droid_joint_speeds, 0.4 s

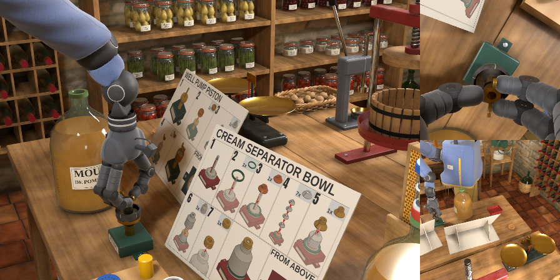R joints 132 10 -135 110 -43 28 -57, 701 2 112, -1 0 -100, -47 -89 1, 10, tips 0 -18 158, 15 14 160, -15 13 160. Torso joints 516. Base. Camera 1079 -1099 729, -16 91 -38, 99 16 -2

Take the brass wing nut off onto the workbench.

[0.08, -0.07, -0.12, 0.01, 0.16, 0.04, -1.19, 1.00, 0.000, 0.000, 0.000, 0.000, 0.000, 0.000, 0.000, 0.000, 0.000, 0.001, 0.000, 0.000, 0.000]
